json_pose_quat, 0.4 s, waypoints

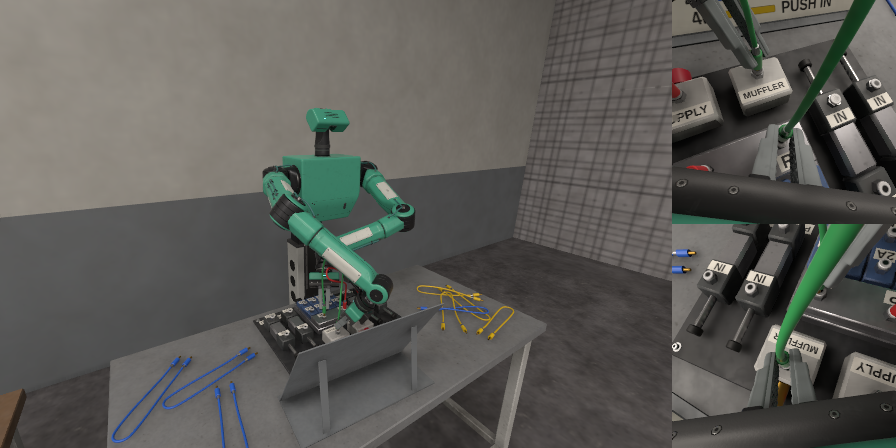R 602 -266 87, -55 -31 -78, -50 87 0, 12. L 491 -259 94, 55 -34 -76, -52 -86 1, 13. Base. Camera 1347 -788 706, -79 53 -29, 56 83 1
{"right": {"position": [0.602, -0.266, 0.087], "rotation": [0.322, 0.242, -0.911, 0.087], "gripper": 0.012}, "left": {"position": [0.491, -0.259, 0.094], "rotation": [0.096, 0.904, -0.251, 0.334], "gripper": 0.013}, "base": [0.000, 0.000, 0.000]}

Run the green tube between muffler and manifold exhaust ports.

{"right": {"position": [0.602, -0.267, 0.086], "rotation": [0.323, 0.242, -0.911, 0.086], "gripper": 0.000}, "left": {"position": [0.492, -0.259, 0.106], "rotation": [0.094, 0.907, -0.252, 0.324], "gripper": 0.000}}
